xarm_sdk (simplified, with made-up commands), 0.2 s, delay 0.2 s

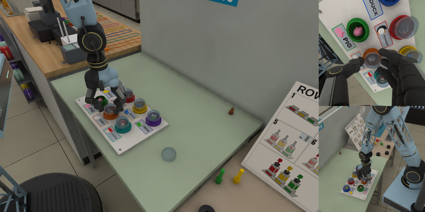R 464 27 55, 3 -1 -100, 97 -25 4, 45, tips 0 -33 176, 30 27 177, 0 36 178, -30 27 177. Base. Camera 381 -567 548, 35 67 -65, 90 -44 2
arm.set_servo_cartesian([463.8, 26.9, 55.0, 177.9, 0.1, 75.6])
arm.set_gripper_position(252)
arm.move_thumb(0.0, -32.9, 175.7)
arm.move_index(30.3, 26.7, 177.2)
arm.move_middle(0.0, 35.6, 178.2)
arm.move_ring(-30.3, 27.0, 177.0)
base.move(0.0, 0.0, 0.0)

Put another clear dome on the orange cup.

arm.set_servo_cartesian([463.8, 27.0, 58.2, 178.1, 0.1, 75.7])
arm.set_gripper_position(266)
arm.move_thumb(0.0, -33.8, 175.7)
arm.move_index(30.3, 28.2, 177.2)
arm.move_middle(0.0, 36.6, 178.1)
arm.move_ring(-30.3, 28.6, 177.0)
base.move(0.1, 0.0, 0.0)
